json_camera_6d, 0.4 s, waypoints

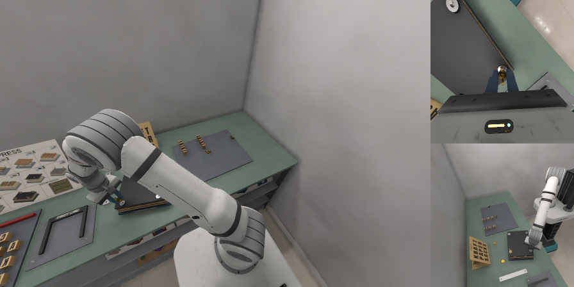R -451 260 667, 10 72 69, -33 68 -66, 17. Base. Camera 1644, 0 -70 -71
{"arm": {"position": [-0.451, 0.260, 0.667], "rotation": [0.938, 0.162, -0.307, -0.332, 0.676, -0.658], "gripper": 0.017}, "base": [0.000, 0.000, 0.000]}

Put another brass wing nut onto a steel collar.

{"arm": {"position": [-0.451, 0.277, 0.684], "rotation": [0.938, 0.162, -0.307, -0.332, 0.676, -0.658], "gripper": 0.009}, "base": [0.000, 0.000, 0.000]}
